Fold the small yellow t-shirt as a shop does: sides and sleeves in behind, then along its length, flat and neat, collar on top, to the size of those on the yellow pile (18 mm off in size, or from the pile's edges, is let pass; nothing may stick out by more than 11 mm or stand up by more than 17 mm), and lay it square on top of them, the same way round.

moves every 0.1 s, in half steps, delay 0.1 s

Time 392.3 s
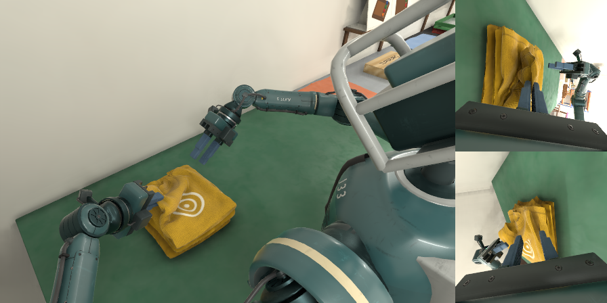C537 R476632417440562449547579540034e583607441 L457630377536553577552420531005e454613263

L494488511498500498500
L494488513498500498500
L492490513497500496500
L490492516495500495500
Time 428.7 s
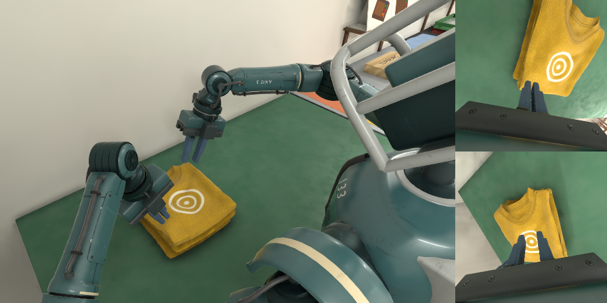C537 R472623405465591478577541549024e565581431 L463631362519596522564471571004e447610282

L513518504495500505500
L509512503
L504508501498500502500
hold
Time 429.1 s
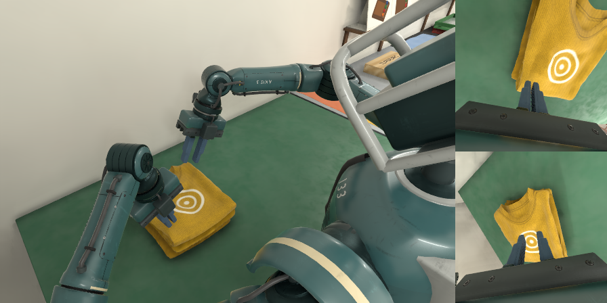C537 R472623405465591478577541549024e565581431 L465635362516597519565475572004e447611284

hold
hold
L500502500500500498500
L500506500
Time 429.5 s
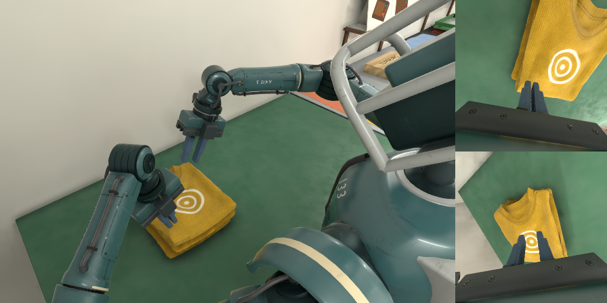C537 R472623405465591478577541549024e565581431 L466635362516597518565476572004e447611284

L500510500
L500510500
L500510500
L500510498
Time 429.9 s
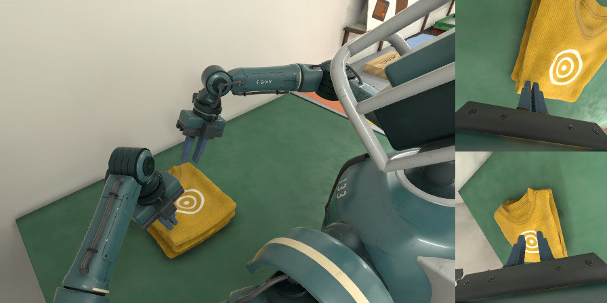C537 R472623405465591478577541549024e565581431 L466637362516597518565476572004e447612283

L498510498
L498510498
L500510498
L500510498
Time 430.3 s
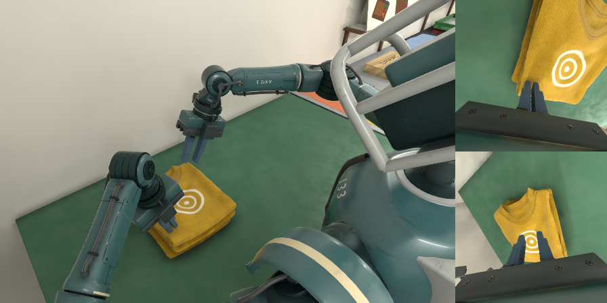C537 R472623405465591478577541549024e565581431 L465639362516597518565476572004e448612282

L500510500
L500512500
L500512500
L498510498
